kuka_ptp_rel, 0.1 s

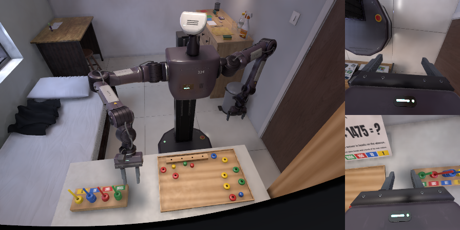R joints 117 66 -114 98 -60 -8 -57, 611 -363 946, 56 -2 -83, -3 -100 0, 45. L joints 63 118 -143 130 -14 -26 74, 53 380 644, 0 0 -100, 0 100 0, 110. Torso joints 631. Base. Camera 976 -221 1697, -70 8 -71, 12 99 -1

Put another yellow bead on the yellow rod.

R: PTP_REL {A1 -1.19, A2 -2.59, A3 0.83, A4 1.09, A5 -0.26, A6 -1.40, A7 3.49}
